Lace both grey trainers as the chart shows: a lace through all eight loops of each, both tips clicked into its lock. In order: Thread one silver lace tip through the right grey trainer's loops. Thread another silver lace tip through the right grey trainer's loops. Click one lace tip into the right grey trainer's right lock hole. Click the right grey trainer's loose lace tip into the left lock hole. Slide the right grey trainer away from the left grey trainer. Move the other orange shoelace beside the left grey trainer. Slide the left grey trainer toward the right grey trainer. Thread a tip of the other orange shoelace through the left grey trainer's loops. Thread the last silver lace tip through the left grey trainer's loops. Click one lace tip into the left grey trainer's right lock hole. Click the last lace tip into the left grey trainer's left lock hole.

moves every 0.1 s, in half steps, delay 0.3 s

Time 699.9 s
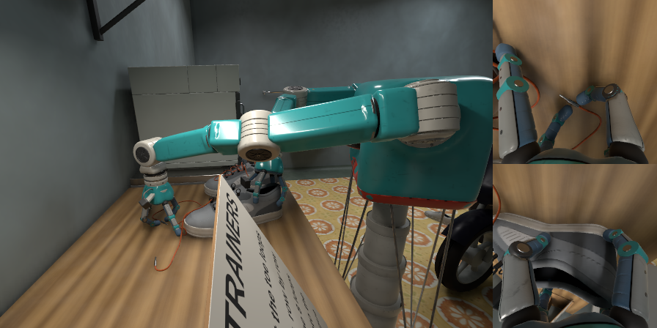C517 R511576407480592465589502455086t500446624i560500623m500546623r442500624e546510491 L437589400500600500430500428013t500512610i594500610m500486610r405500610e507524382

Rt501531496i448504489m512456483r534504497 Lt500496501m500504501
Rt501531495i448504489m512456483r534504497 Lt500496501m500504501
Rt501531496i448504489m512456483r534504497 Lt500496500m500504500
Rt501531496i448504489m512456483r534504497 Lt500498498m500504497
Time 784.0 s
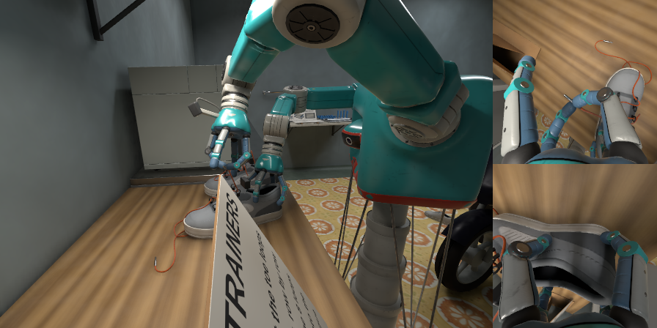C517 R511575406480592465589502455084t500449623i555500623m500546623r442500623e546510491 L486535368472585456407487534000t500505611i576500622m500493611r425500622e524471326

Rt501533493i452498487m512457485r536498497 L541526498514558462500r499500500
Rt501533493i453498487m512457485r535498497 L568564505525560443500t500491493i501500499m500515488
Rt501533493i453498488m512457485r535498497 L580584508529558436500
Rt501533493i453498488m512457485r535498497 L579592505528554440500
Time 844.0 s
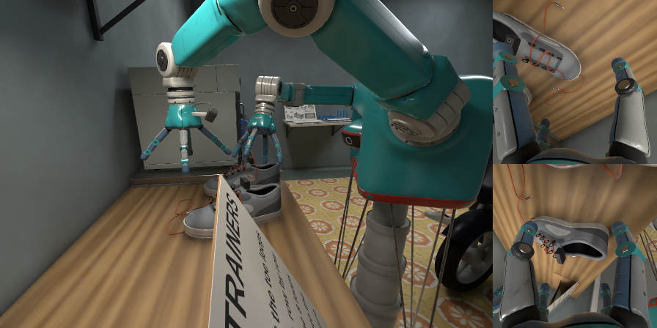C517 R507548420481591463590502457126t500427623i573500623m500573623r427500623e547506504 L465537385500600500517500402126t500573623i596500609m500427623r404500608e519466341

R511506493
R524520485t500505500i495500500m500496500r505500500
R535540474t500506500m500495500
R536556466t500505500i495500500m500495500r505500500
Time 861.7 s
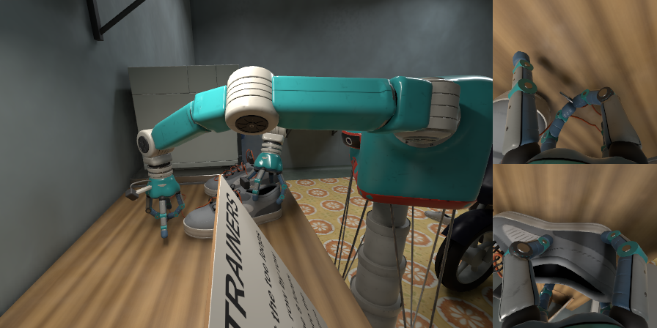C517 R510575407480591464590502457084t500450623i556500623m500547623r444500623e547520494 L444584394500600500403500475000t500505611i583500619m500493611r425500622e503507361

Rm507455484 L503502499t500502500m500498500
Ri448500486m507455484 Lt500503500m500496500
Rm507455484 Lt500505500m500495500
Rm507455484 Lt500506500i507500495m500495500r492500496
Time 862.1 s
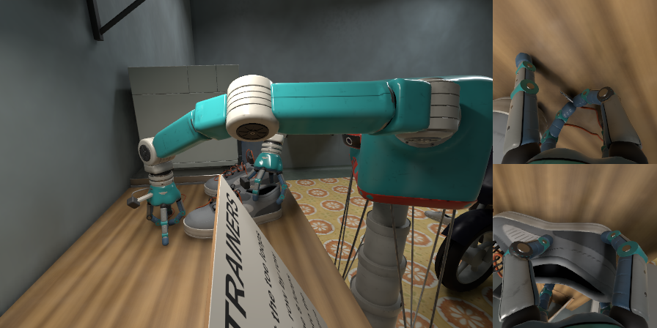C517 R510575407480591464590502457084t500450623i556500623m500547623r444500623e547520494 L444586394500600501403500476000t500506611i581500620m500493612r424500622e503508361

Rm507455484 Li509500494r489500494
Rm507455484 Lt500503500i508500494r483500489
Rm507455484 Li508500494r487500491
Rm507455484 Lr489500491
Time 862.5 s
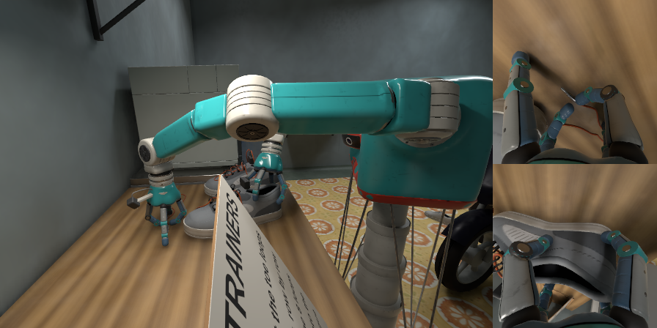C517 R510575407480591464590502457084t500450623i556500623m500547623r444500623e547520494 L444587394500600501403500475010t500511611i584500618m500488611r423500621e503508360

Rm507455484r540500493 L499502502i504500496r495500496
Rm507455484 L501510504
Rm508455484 L501512503
Rm508455484 L501506498
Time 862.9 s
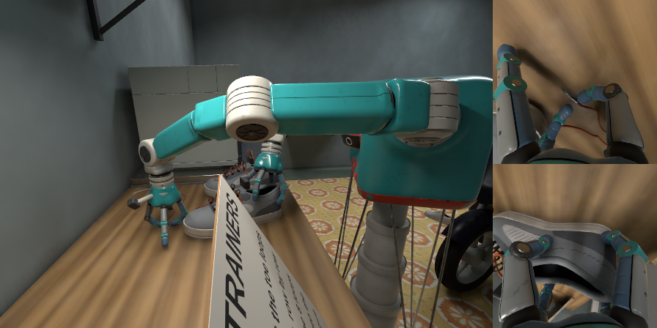C517 R510575407480591464590502457084t500450623i556500623m500547623r444500623e547520494 L444587394500600500403500476014t500514611i594500611m500486611r405500610e503508361

Ri447500486m508455484 L501504498
Rt501531494m508455484
Ri448500486m508455484 Lm500499501
Rm508455484
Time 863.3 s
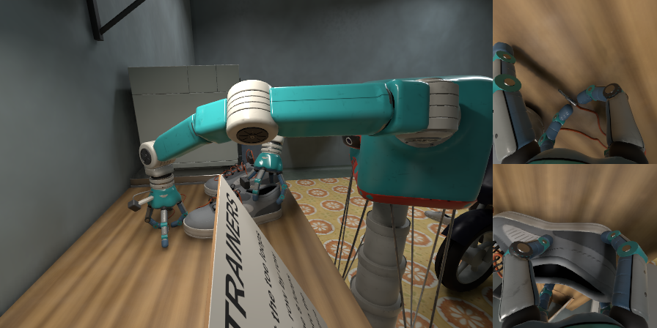C517 R510575407480591464590502457083t500450623i556500623m500547623r444500623e547520494 L444589395500600500403500476014t500514611i596500608m500487610r404500608e503510362

Rm508455484 Lt500497501m500503501
Rm508455484 Lt500496501m500504501
Rm508455484 Lt500496501
Rm508455484 Lt500496501m500504501
Rm508455484 Lt500496501m500504501
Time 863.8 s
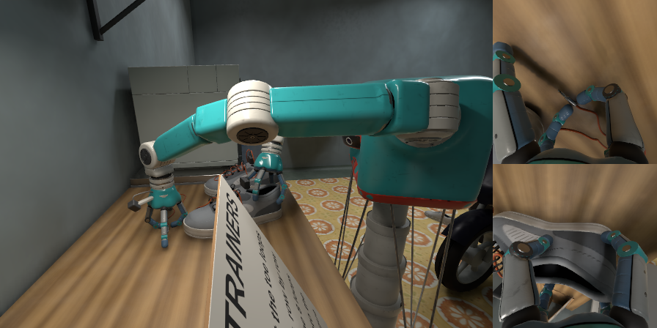C517 R510575407480591464590502457084t500450623i556500623m500547623r444500623e547520494 L443589395500600500403500476009t500511611i596500608m500489610r404500608e503510362

Rm508455484 Lt500496501m500504501
Rm508455484 Lt500498498m500504497
Rm508455484 Lt500496497i499500501m500506496r502500501
Rm508455484 Lr502500502
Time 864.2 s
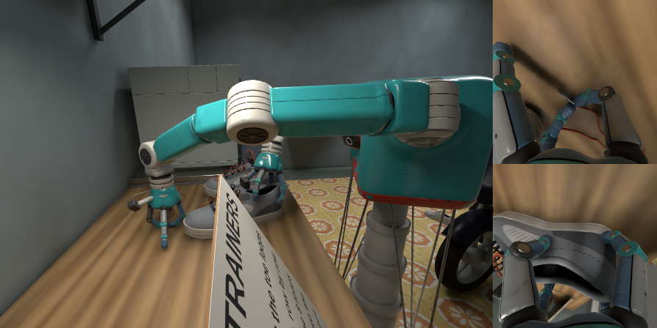C517 R510575407480591464590502457084t500450623i556500623m500547623r444500623e547520494 L443589395500600500403500475001t500506611i596500608m500492611r404500608e503510362

Rm508455484 L503498499i498500502r502500502
Rm508455484r539500493 L503492499i498500502r504500503
Rm508455484 L503486499i498500502r502500502
Rm508455484 L503480499i497500503m500506496
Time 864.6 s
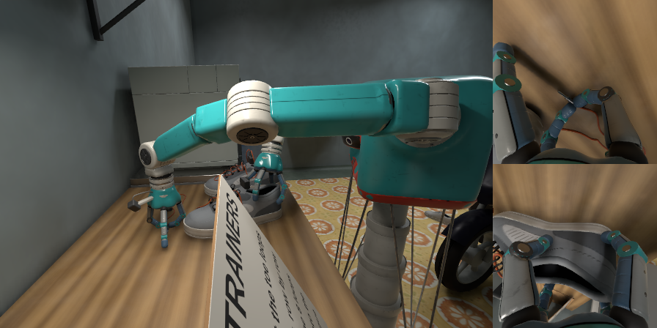C517 R510575407480591464590502457084t500450623i556500623m500547623r444500623e547520494 L443589395500600500403500476000t500506610i595500609m500493610r405500610e503510362

Ri447500486m508455484 L503474499t500496497i496500503m500507495r502500501
Rm508455484 L501470498t500495497m500508495r501500501
Ri448500486m508455484 L500464500
Rm508455484 L502466501t500494496i498500501m500510493r503500502
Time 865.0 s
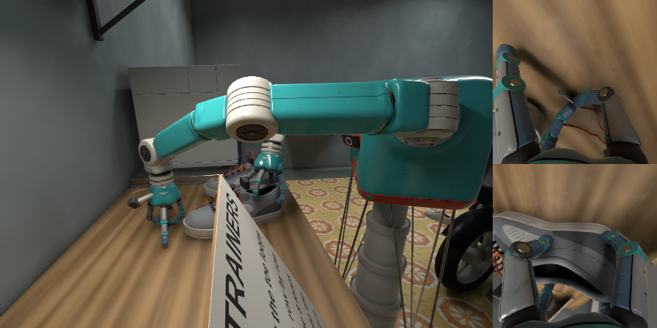C517 R510575407480591464590502457084t500450623i556500623m500547623r444500623e547520494 L444586394500600500403500476000t500506611i592500612m500492611r408500612e503507361

Rt501531494m508455484 L502476501t500494495i498500501r501500501
Rt501531494i447500486m508455484 Lt500493495i498500502m500511492r501500501
Rt501531494m508455484 Lt500493494m500512491r501500501
Rt501531494i448500486m508455484 Lt500492494i498500501m500513490r501500500
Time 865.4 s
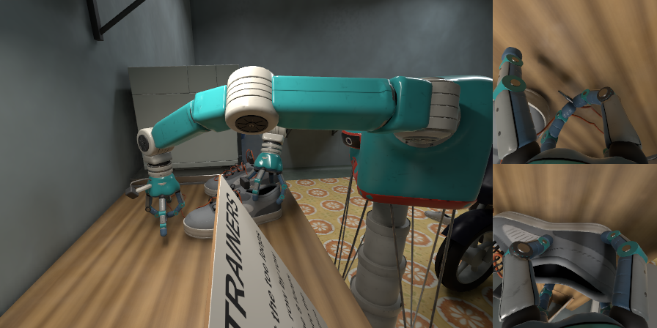C517 R510575407480591464590502457084t500450623i556500623m500547623r444500623e547520494 L444580395500600500403500476000t500506611i588500614m500493611r410500614e503504360

Rm508455484 L503496499
Rm508455484 L506486502500498500500t500491493i498500501m500514489
Rt501531494m508455484 L511470504500496500500t500491492i499500501m500515488r498500499
Rt501531494m508455484 L520448509501492498500t500490492i498500501m500516487
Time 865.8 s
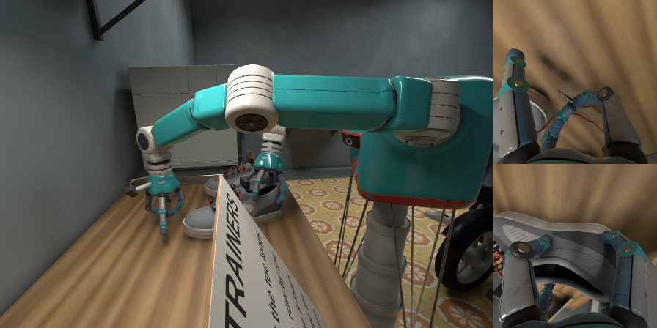C517 R510575407480591464590502457084t500450623i556500623m500547623r444500623e547520494 L444580395500600500403500476000t500505611i586500616m500493611r412500615e503504360

Rt501531494m508455484 L531430515505490493500
Rt501531494m508455484 L545428523512488483500t500489490i498500501m500517485r500500499
Rt501531494m508455484 L556440527521486471500m500518484r501500501
Rt501531494i447500486m508455484 L563464519527486467500t500488490i498500501m500519484r503500502e506488466
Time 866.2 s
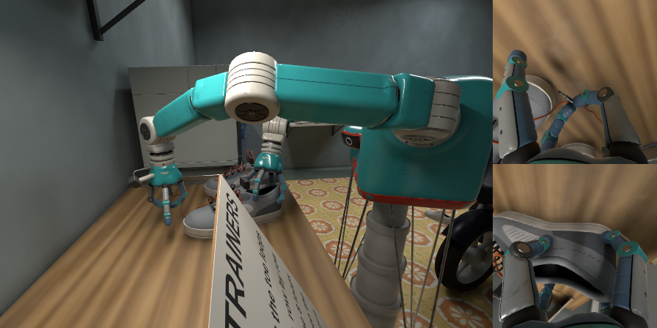C517 R510575407480591464590502457084t500450623i556500623m500547623r444500623e547520494 L447572396501600500404501471000t500505611i584500617m500493611r411500615e504499358

Rt501531494m508455484 L566488507531486468500t500488489m500519483r505500503
Rt501531494i448500486m508455484r538500494 L566508494532484477500t500487489i498500501m500520482r502500502
Rm509455484 L559520483529482485500t500487488i498500501m500521481r503500502
Rt501531494m509454484 L545516482520486490500
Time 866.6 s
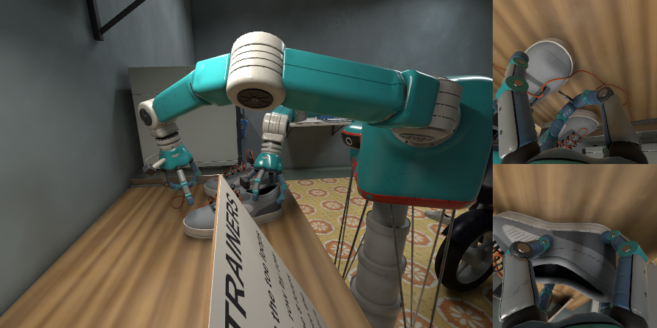C517 R510575407480591463590502457084t500450623i556500623m500547623r444500623e547520494 L461562401522595520411528464000t500505611i582500618m500493611r414500616e506493349

Rt501531494m509454484 L527510489512492496500t500486487i498500502m500522479r502500501
Rt501531494i448500487m509455484 L512504496
Rt501531494i448500486m509455484 L505500498503498499500t500485485i498500501m500523477r502500501
Rt501531494m509454484 L503498499
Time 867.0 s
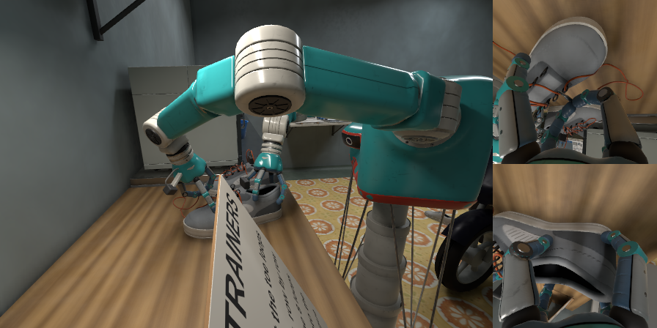C517 R510575407480591464590502457083t500450623i556500623m500547623r444500623e547520494 L470565399526589537417540461000t500505611i581500619m500493611r416500618e509494335

Rt501531494m509454484 Lt500484485i498500501m500524476r503500502
Rt501531494m509454484 Lt500484484i498500501m500525475r503500502
Rt501531494m509454484 L503498499
Rt501531494m509454484 L504502495t500483483i498500501m500525473
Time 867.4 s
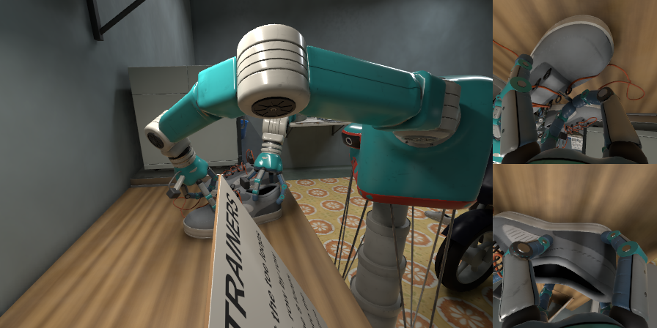C517 R510575407480591464590502457083t500450623i556500623m500547623r444500623e547520494 L471566398526589538418541461000t500505611i578500620m500493611r419500619e510494335

Rt501531494m509454484 L508506490502500501500
Rt501531494m509454484 L513510488504498501500
Rt501531494m509454484 L516510486503496503500
Rt501531494m509454484 L515508488
Rt501531494m509454484 L509504493502498501500
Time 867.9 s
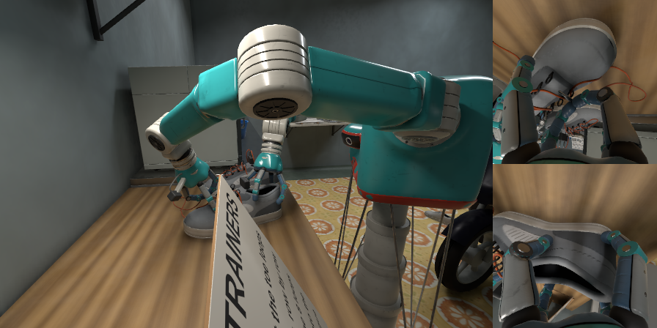C517 R510575407480591464590502457084t500450623i556500623m500547623r444500623e547520494 L472567397526588539418542461000t500505611i576500621m500493611r420500621e510495334

Rt501531494m509454484
Rt501531494m509454484 L503498499
Rt501531494m509454484
Rt501531494m509454484
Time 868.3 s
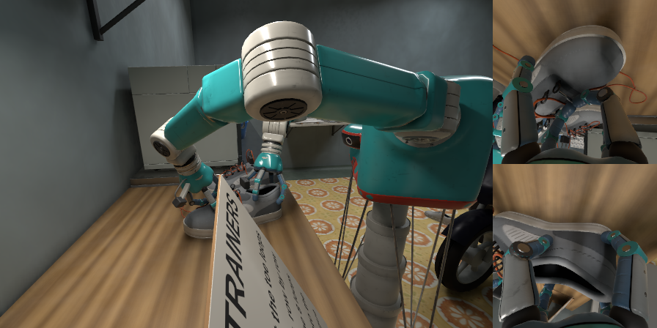C517 R510575407480591464590502457083t500450623i556500623m500547623r444500623e547520494 L474569395524588541418541460000t500505611i576500622m500493611r421500621e512495330

Rt501531494m509454484 L503496497
Rt501531494m509454484 L506498494
Rt501531494m509454484r537500494 L508498490500502500500
Rt501531494m509454484 L511502487498502499500
Rt501531494m509454484 L513504488
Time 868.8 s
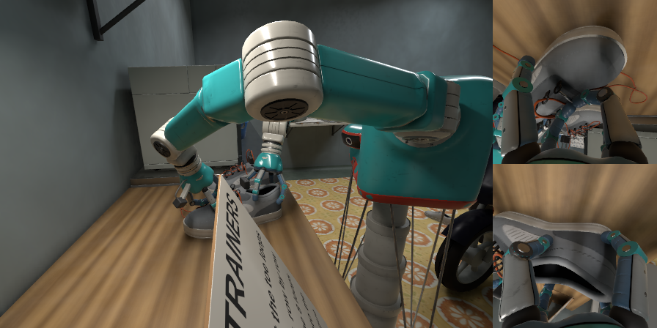C517 R510575407480591464590502457083t500450623i556500623m500547623r444500623e547520494 L474569395524588541418541460000t500505611i576500622m500493611r421500621e512495329

Rt501531494m509454484 L512504490498502499500
Rt501531494m509454484 L510502491
Rt501531494i448500487m509454484 L505498491498502499500
Rt501530494i449500487m509454484 L503494492492504497500
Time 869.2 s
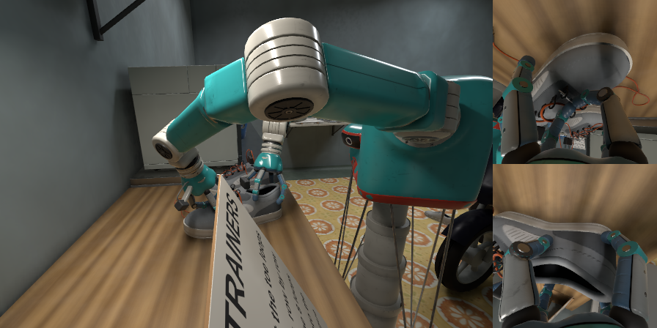C517 R510575407480591464590502457083t500450623i556500623m500547623r444500623e547520494 L476570393525588540418541460000t500505611i576500622m500493611r421500621e513495327

Rt501530494m509454484 L502494494485510495500
Rt501530494i447500485m509454484 L503496497482514491500
Rt501530494m509454484 L506498496480516491500
Rt501530494m509454484 L506500496481514493500
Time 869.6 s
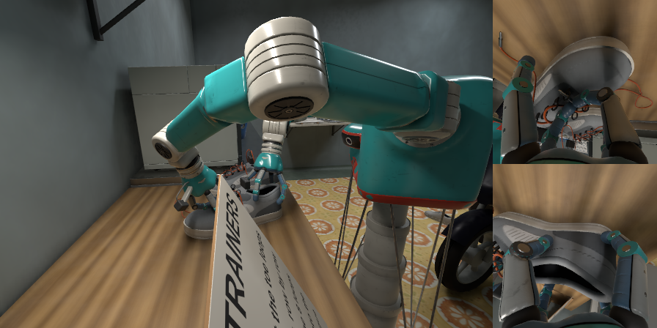C517 R511575407480591464590503457083t500451623i556500623m500547623r444500623e547520493 L477570391527589536417541461000t500505611i576500622m500493611r421500621e513494327

Rt501530494i448500486m509454484
Rt501530494m509454484 L503496499496502499500
Rt501530494i447500486m509454484
Rt501530494i448500486m509454484
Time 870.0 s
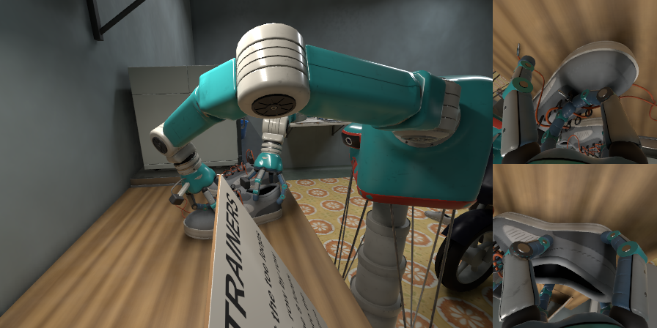C517 R511575407481591463591502458083t500451623i556500623m500547623r444500623e547520494 L478570390535591520416541464000t500505611i576500622m500493611r421500621e510494335

Rt501530494m509454484
Rt501530494m509454484
Rt501530494m509454484 Lt500484484m500524475r499500499
Rt501530494m509454484 L501498503498502499500t500491491i507500496m500516485r493500496
Rt501530494m509454484 Lt500502498i514500492m500502496r488500492
Rt501530494m509454484 Lt500508500i519500488m500494500r489500492
Rt501530494i447500486m509454484 L501498503t500508500i513500491m500493500
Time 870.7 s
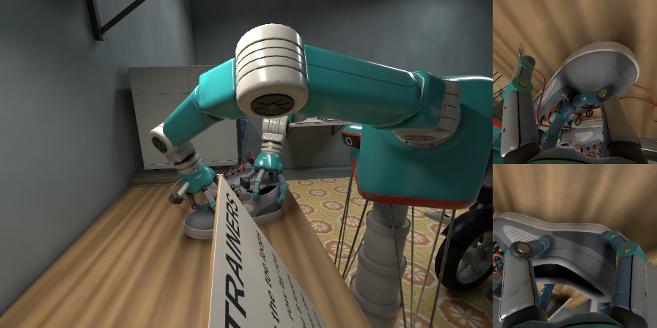C517 R511575407481591463591502458083t500451623i556500623m500547623r444500623e547520494 L478570390536591520416541464000t500505611i576500621m500493611r420500620e509494336

Rt501530494i448500486m509454484 L499498508t500506501i508500494m500493501r495500496
Rt501530494m509454484 L496498511t500502501m500497501
Rt501530494m509454484 L496500511r496500497
Rt501530494m509454484 L497500509t500499500r497500497
